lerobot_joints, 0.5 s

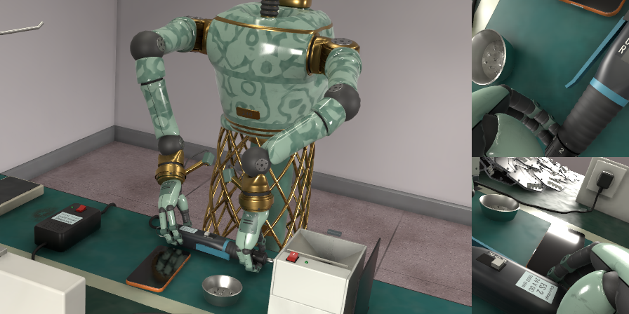R joints 95 -1 22 96 -6 41 9, 425 -1 21, 3 47 -88, 100 0 4, 32, tips 12 17 104, 17 62 105, 3 62 105. L joints 81 22 65 63 86 64 -141, 431 164 23, -54 18 -82, -83 1 55, 25, tips 12 -17 104, 18 -55 105, 4 -55 105. Torso joints 678. Camera 1486 514 628, -87 -34 -34, -39 91 9
{"right_j1.pos": 95.2, "right_j2.pos": -0.8, "right_j3.pos": 21.8, "right_j4.pos": 95.8, "right_j5.pos": -6.0, "right_j6.pos": 40.8, "right_j7.pos": 9.5, "right_grip.pos": 40, "right_thumb_x.pos": 12.5, "right_thumb_y.pos": 17.0, "right_thumb_z.pos": 104.3, "right_index_x.pos": 17.3, "right_index_y.pos": 61.7, "right_index_z.pos": 105.4, "right_middle_x.pos": 3.3, "right_middle_y.pos": 62.1, "right_middle_z.pos": 105.3, "left_j1.pos": 81.4, "left_j2.pos": 21.9, "left_j3.pos": 65.4, "left_j4.pos": 62.8, "left_j5.pos": 86.2, "left_j6.pos": 64.0, "left_j7.pos": -140.6, "left_grip.pos": 31, "left_thumb_x.pos": 12.4, "left_thumb_y.pos": -17.3, "left_thumb_z.pos": 104.4, "left_index_x.pos": 17.7, "left_index_y.pos": -55.2, "left_index_z.pos": 105.5, "left_middle_x.pos": 3.9, "left_middle_y.pos": -55.2, "left_middle_z.pos": 104.9, "t1.pos": 678.2}

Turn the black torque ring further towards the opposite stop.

{"right_j1.pos": 95.2, "right_j2.pos": -0.8, "right_j3.pos": 21.8, "right_j4.pos": 95.8, "right_j5.pos": -5.9, "right_j6.pos": 40.8, "right_j7.pos": 9.5, "right_grip.pos": 22, "right_thumb_x.pos": 14.8, "right_thumb_y.pos": 41.9, "right_thumb_z.pos": 97.3, "right_index_x.pos": 16.9, "right_index_y.pos": 45.1, "right_index_z.pos": 101.3, "right_middle_x.pos": 3.5, "right_middle_y.pos": 53.4, "right_middle_z.pos": 103.0, "left_j1.pos": 86.0, "left_j2.pos": 29.9, "left_j3.pos": 58.8, "left_j4.pos": 86.2, "left_j5.pos": 64.2, "left_j6.pos": 56.0, "left_j7.pos": -113.8, "left_grip.pos": 9, "left_thumb_x.pos": 14.3, "left_thumb_y.pos": -35.6, "left_thumb_z.pos": 100.4, "left_index_x.pos": 16.7, "left_index_y.pos": -43.8, "left_index_z.pos": 102.4, "left_middle_x.pos": 3.9, "left_middle_y.pos": -49.0, "left_middle_z.pos": 103.4, "t1.pos": 678.2}
